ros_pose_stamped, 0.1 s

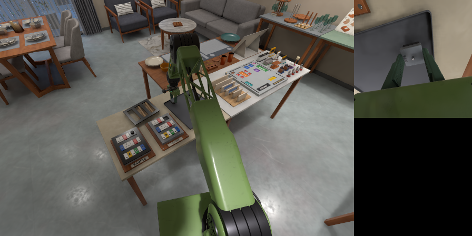R 1025 22 42, 0 0 -100, 89 46 0, 44. Head -11 49. Camera 18 180 987, 65 -12 -75, -18 -98 0
pose: {position: {x: 1.0255, y: 0.0221, z: 0.0424}, orientation: {x: 0.519, y: 0.855, z: 0.001, w: 0.001}}
gripper: {position: 0.0435}
head: {pan: -0.184, tilt: 0.854}

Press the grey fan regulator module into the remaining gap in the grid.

pose: {position: {x: 1.0064, y: 0.0318, z: 0.0769}, orientation: {x: 0.523, y: 0.852, z: 0.000, w: 0.000}}
gripper: {position: 0.0369}
head: {pan: -0.185, tilt: 0.854}
